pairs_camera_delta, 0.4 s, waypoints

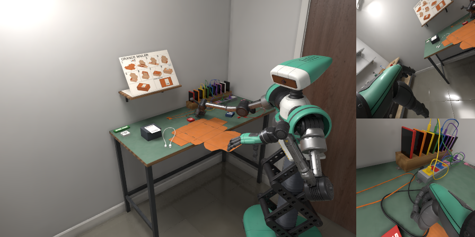R 160 -17 2200, -34 77 54, 40 -40 83, 0, tips 18 40 104, 19 55 106, 7 44 64, -10 41 58, -21 40 52. L 294 156 1151, -19 82 54, 83 43 -36, 96, tips 15 12 123, 21 -106 124, 4 -106 125, -13 -107 122, -28 -104 102. Base. Camera 1763, -4 -91 -42

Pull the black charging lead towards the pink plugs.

R: position x=+0 y=-19 z=-8 rotation rx=-0.4 ry=+0.6 rz=+0.0 thumb thumb_x=+0 thumb_y=+3 thumb_z=-1 index index_x=+0 index_y=-2 index_z=+0 middle middle_x=+0 middle_y=+0 middle_z=+0 ring ring_x=-1 ring_y=+1 ring_z=-1 little little_x=+0 little_y=+0 little_z=+0 | L: position x=+0 y=+0 z=+0 rotation rx=+0.5 ry=+0.2 rz=-0.4 | base forward=+0 left=+0 turn_left=+0.0
